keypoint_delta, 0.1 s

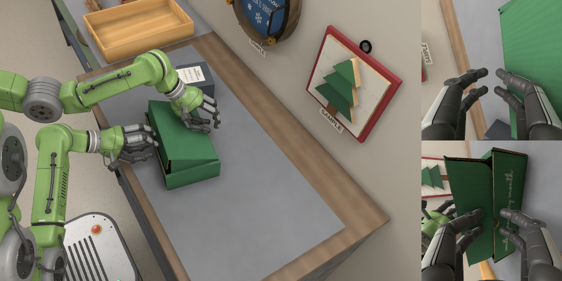R -148 807 591, 83 46 30, -44 89 -16, 27, tips 19 -21 146, 18 22 146, -18 22 146, -18 -23 146. L 25 794 666, 61 79 -5, -79 61 -12, 12, tips 18 14 146, 18 -14 147, -18 -14 146, -18 12 146. Base. Camera 904, 2 80 60, 100 -3 0

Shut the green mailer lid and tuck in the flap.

R500508501486531494504490500t500509497i500485495m500485495r500513496 L476505491515491507518481507t500501501i500500500m500499501r500510502 B500500500
